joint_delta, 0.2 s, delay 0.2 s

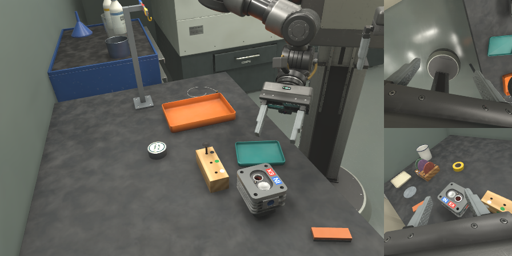R joints 102 21 -112 106 -70 -55 1, 677 -181 168, 86 -10 -49, -12 -99 -2, 67. L joints 143 -5 -139 97 -30 47 -166, 504 40 274, 0 0 -100, 0 -100 0, 110. Torso joints 738. Camera 1239 -145 566, -76 -32 -56, -34 94 -7

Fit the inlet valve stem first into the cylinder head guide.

R528481480535446514588500 L501500500499500501500500
